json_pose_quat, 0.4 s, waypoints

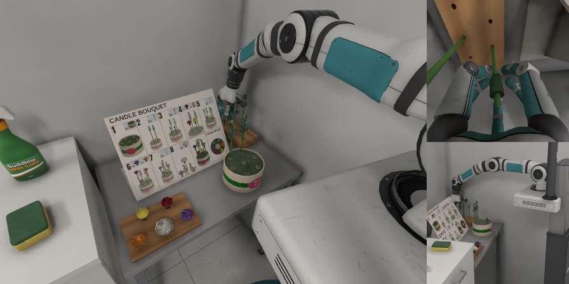R 813 -18 110, 11 13 -98, 67 73 18, 31, tips 0 -23 146, 23 -7 147, 13 19 147, -14 19 147, -22 -8 146. Camera 20 334 628, 73 -27 -62, -33 -94 2
{"arm": {"position": [0.813, -0.018, 0.110], "rotation": [0.029, 0.361, 0.928, 0.083], "gripper": 0.031, "thumb": [0.000, -0.023, 0.146], "index": [0.023, -0.007, 0.147], "middle": [0.013, 0.019, 0.147], "ring": [-0.014, 0.019, 0.147], "little": [-0.022, -0.008, 0.146]}}

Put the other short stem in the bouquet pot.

{"arm": {"position": [0.813, -0.018, 0.108], "rotation": [0.032, 0.358, 0.930, 0.080], "index": [0.024, -0.007, 0.146], "little": [-0.023, -0.007, 0.146]}}
